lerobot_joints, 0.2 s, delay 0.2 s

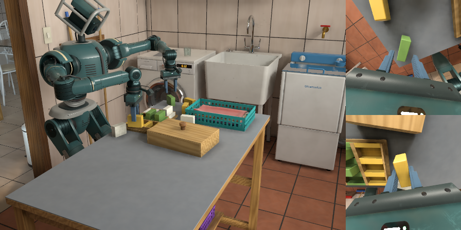R joints 86 40 -83 101 -92 95 44, 463 -160 102, 0 0 -100, 30 -95 0, 27. L joints 106 74 -108 119 -88 86 7, 378 329 92, 0 1 -100, -61 -79 -1, 45. Torso joints 346. Base. Camera 1373 -1424 693, -46 82 -35, 87 48 -1
{"right_j1.pos": 85.9, "right_j2.pos": 39.7, "right_j3.pos": -83.1, "right_j4.pos": 101.0, "right_j5.pos": -92.4, "right_j6.pos": 94.9, "right_j7.pos": 43.8, "right_grip.pos": 25, "left_j1.pos": 106.1, "left_j2.pos": 74.3, "left_j3.pos": -108.3, "left_j4.pos": 119.4, "left_j5.pos": -87.9, "left_j6.pos": 85.7, "left_j7.pos": 6.9, "left_grip.pos": 41, "t1.pos": 346.1, "forward.pos": 0.0, "left.pos": 0.0, "turn_left.pos": 0.0}

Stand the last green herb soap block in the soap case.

{"right_j1.pos": 88.1, "right_j2.pos": 35.8, "right_j3.pos": -82.1, "right_j4.pos": 98.3, "right_j5.pos": -90.7, "right_j6.pos": 97.1, "right_j7.pos": 29.9, "right_grip.pos": 0, "left_j1.pos": 104.2, "left_j2.pos": 74.2, "left_j3.pos": -109.1, "left_j4.pos": 119.4, "left_j5.pos": -89.5, "left_j6.pos": 83.7, "left_j7.pos": 7.0, "left_grip.pos": 41, "t1.pos": 346.1, "forward.pos": -0.1, "left.pos": 0.1, "turn_left.pos": 0.0}
